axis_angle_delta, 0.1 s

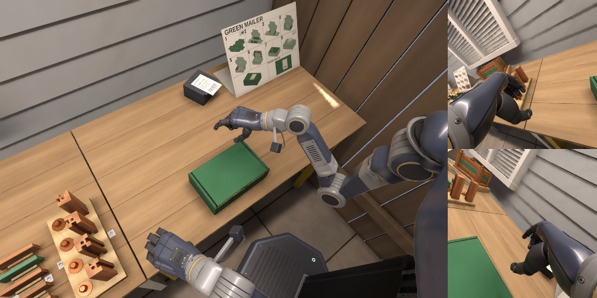R 535 -146 203, 41 16 -90, 87 21 44, 43, tips 15 8 125, 15 88 126, 6 43 75, -10 40 67, -21 39 59. L 479 223 214, 36 -13 -93, -93 -13 -34, 41, tips 15 -19 125, 21 -75 125, 4 -75 125, -13 -76 122, -28 -77 110. Base. Camera 341 283 896, 21 -46 -86, -85 -52 7

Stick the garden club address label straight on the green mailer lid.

right position: 3.1 -4.8 -0.1; rotation: -0.06 -0.80 -0.60 5.0; gripper: 2.6; thumb: 0.0 1.2 0.0; index: 0.0 -1.1 0.0; middle: 0.0 -0.1 0.1; ring: 0.0 0.0 -0.1; little: 0.0 0.0 0.0
left position: 0.0 0.0 0.0; thumb: 0.0 0.0 0.0; index: 0.0 0.0 0.0; middle: 0.0 0.0 0.0; ring: 0.0 0.0 0.0; little: 0.0 0.0 0.0
base: 0.0 0.0 0.0
